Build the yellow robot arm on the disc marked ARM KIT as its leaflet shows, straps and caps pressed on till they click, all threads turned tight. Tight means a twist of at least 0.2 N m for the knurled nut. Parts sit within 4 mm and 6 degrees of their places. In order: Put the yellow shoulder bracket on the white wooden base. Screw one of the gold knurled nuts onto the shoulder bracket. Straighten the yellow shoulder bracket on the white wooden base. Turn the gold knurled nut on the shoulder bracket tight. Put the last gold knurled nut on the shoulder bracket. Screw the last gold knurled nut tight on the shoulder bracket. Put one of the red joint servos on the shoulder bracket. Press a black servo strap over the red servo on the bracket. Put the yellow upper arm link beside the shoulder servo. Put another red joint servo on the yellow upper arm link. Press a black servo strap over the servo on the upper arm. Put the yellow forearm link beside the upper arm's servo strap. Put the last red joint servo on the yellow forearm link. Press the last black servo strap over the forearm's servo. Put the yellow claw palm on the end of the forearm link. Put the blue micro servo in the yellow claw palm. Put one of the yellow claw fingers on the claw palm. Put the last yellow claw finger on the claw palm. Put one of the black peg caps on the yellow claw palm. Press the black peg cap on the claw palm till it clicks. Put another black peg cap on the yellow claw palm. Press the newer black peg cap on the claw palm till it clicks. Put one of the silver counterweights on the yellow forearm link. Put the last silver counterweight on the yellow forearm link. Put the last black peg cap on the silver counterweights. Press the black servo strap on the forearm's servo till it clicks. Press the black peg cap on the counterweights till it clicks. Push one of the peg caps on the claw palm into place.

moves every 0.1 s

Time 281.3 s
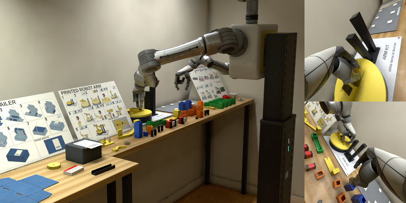C511 R544599875500600500401500515020t514525634i517576635m507547580r489543571e640576919 L479626857499600500519500402018t516467634i525434635m507431635r489456562e494545749

L500499499500529499500t500494498i500502499m500503499r500499499
L499499499500526500500t500498500i500501500m500501500r500500501
L499498499500520500500t500500501i500500501m500500499e499482522
L499498499500503500500t500501500i500499500m500499500
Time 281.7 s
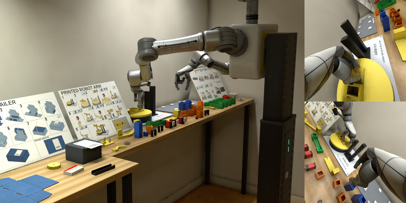C511 R544599875500600500401500515020t514525634i517576635m507547580r489543571e640576919 L478626857499600501487501401021t515469635i526432636m507430635r489456563e492531757

L500499500500487500500m500499500e500502498
L503500500500477499500t500500499i500499499m500498500e502526484
L504500499500471499500t500501500i500499500m500498500e507548476
L502499499501468500500t500501500m500499500e511552480
